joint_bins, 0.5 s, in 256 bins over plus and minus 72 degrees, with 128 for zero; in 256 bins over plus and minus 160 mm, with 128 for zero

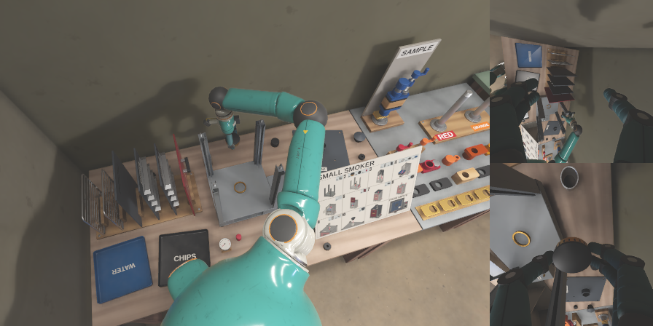R joints 85 86 -83 90 96 -83 66, 456 -461 189, -9 -10 -99, 72 -69 1, 48, tips 0 -33 145, 12 32 146, -12 33 147. L joints 144 48 -72 48 -73 110 17, 495 124 701, 38 -17 -91, 83 -37 42, 99, tips 0 59 146, 12 -57 146, -12 -57 146. Torso joints 472. Base. Camera -19 -18 1109, 34 -37 -86, -73 -68 1

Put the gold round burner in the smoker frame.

120 147 129 172 125 136 163 66 128 128 128 128 128 128 128 128 128 128 128 128 128 128 128 128 202 128 128 128 128 128 128 128 128 128 128 128 128 128
